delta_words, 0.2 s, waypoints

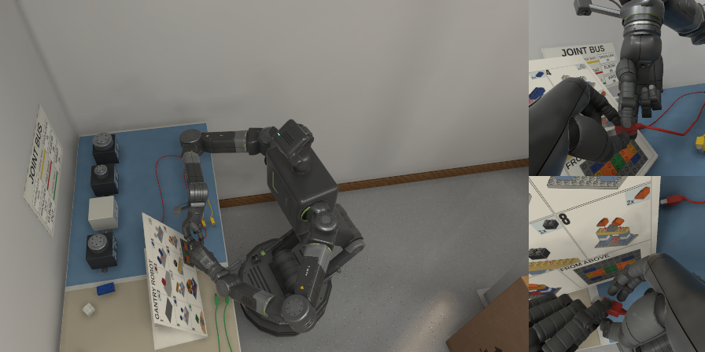R -214 1537 841, 38 69 -62, -70 65 29, 30, tips 15 23 124, 23 68 125, 6 68 125, -10 40 66, -21 39 60. L -208 1536 823, -36 62 70, 64 71 -29, 1, tips 15 -37 124, 16 -60 125, 7 -45 62, -10 -43 56, -22 -42 51. Base. Camera 1652, 3 79 61, 100 -3 0

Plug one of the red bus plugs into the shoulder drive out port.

R right 0 tipaway 0 close 8t500503500i500495500m500495500r500499499l500500500 L right 0 close 1t502481492i503519492m500500500r500500500l501501500 B500500500
